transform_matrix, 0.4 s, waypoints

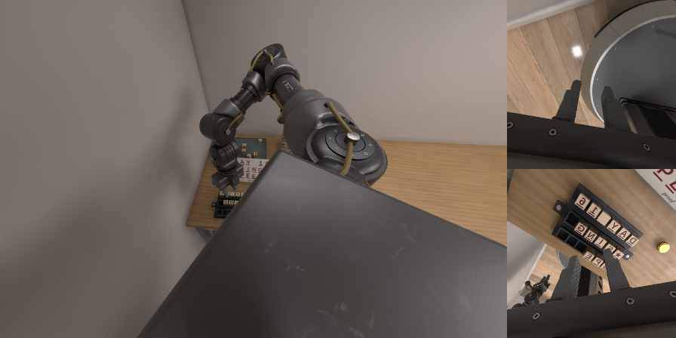R 349 -303 983, -2 8 -100, -23 -97 -8, 33. L 73 253 480, 0 0 -100, 0 -100 0, 30. Base. Head -58 53. Camera 90 -64 1573, 32 -51 -80, -85 -53 0
right matrix: 0.973 -0.231 -0.025 0.349 -0.228 -0.970 0.083 -0.303 -0.043 -0.075 -0.996 0.983; gripper: 0.033
left matrix: 1.000 -0.001 -0.004 0.073 -0.001 -1.000 0.004 0.253 -0.004 -0.004 -1.000 0.480; gripper: 0.030
base: 0.000 0.000 0.000
head: -1.010 0.919

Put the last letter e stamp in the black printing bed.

right matrix: 0.637 -0.769 0.051 0.404 -0.766 -0.624 0.155 -0.345 -0.088 -0.138 -0.987 1.003
left matrix: 1.000 -0.001 -0.004 0.073 -0.001 -1.000 0.004 0.254 -0.004 -0.004 -1.000 0.480
